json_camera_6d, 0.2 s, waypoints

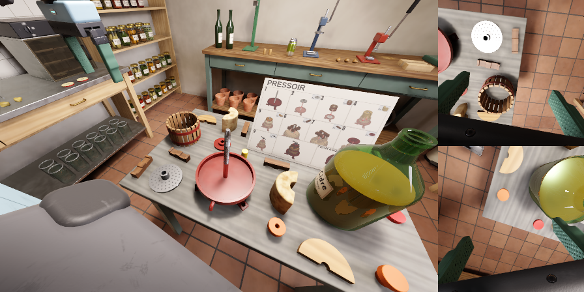R 402 56 130, 0 71 71, -17 -70 70, 110. L -283 -179 351, 0 71 71, -87 -36 35, 110. Base. Head 30 45. Camera 483, 0 -71 -71
{"right": {"position": [0.402, 0.056, 0.130], "rotation": [-0.985, 0.119, -0.122, -0.170, -0.698, 0.696], "gripper": 0.110}, "left": {"position": [-0.283, -0.179, 0.351], "rotation": [-0.501, 0.612, -0.612, -0.865, -0.355, 0.354], "gripper": 0.110}, "base": [0.000, 0.000, 0.000], "head": [0.525, 0.786]}

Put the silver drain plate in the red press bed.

{"right": {"position": [0.402, 0.056, 0.130], "rotation": [-0.985, 0.119, -0.122, -0.170, -0.698, 0.696], "gripper": 0.110}, "left": {"position": [-0.283, -0.179, 0.350], "rotation": [-0.501, 0.612, -0.612, -0.865, -0.355, 0.354], "gripper": 0.110}, "base": [-0.001, 0.035, -0.031], "head": [0.526, 0.785]}
